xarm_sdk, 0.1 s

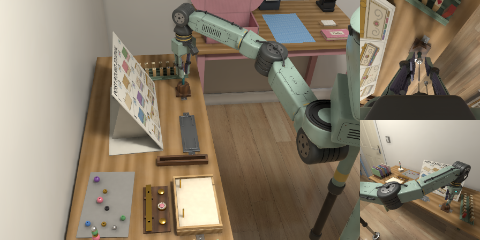R 746 -414 910, 0 0 -100, -64 -77 0, 23. Base. Camera 397 853 1760, 21 -73 -65, -96 -27 0
arm.set_servo_cartesian([746.0, -414.2, 910.2, 179.9, -0.2, -40.1])
arm.set_gripper_position(161)
base.move(0.0, 0.0, 0.0)

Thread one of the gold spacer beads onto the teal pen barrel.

arm.set_servo_cartesian([746.0, -414.2, 939.1, 180.0, -0.2, -40.1])
base.move(-0.1, -0.1, 0.0)
